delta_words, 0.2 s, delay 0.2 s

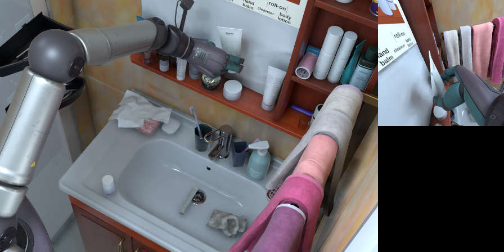R 154 945 934, 59 63 51, 70 -9 -71, 35, tips 15 21 124, 24 72 126, 6 70 125, -10 43 56, -22 42 51. Camera 1542, 3 80 60, 100 -4 0

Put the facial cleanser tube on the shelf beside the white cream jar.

R right 59 down 81 away 15 cw 6 tipleft 7 close 15t501512498i499493499m500495499r500500500l500500500
